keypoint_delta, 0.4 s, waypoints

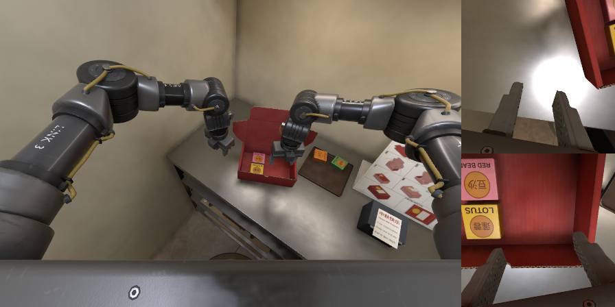R 210 622 400, 1 100 4, 100 -2 3, 74. L -39 593 441, 2 99 13, 74 7 -67, 34. Base. Head 0 54. Camera 1594, 0 81 58, 100 0 0

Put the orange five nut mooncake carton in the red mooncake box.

R653499497513503480487491567 L500500500 B500500500 E501499
